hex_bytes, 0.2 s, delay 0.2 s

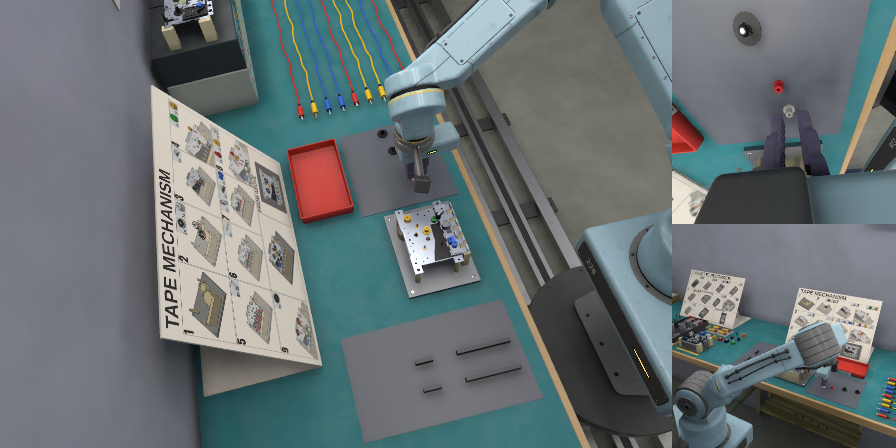R 56 760 562, 0 100 0, 96 0 28, 14. Camera 791, -10 85 51, 99 12 0

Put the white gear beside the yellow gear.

80080E82E800800800CDB
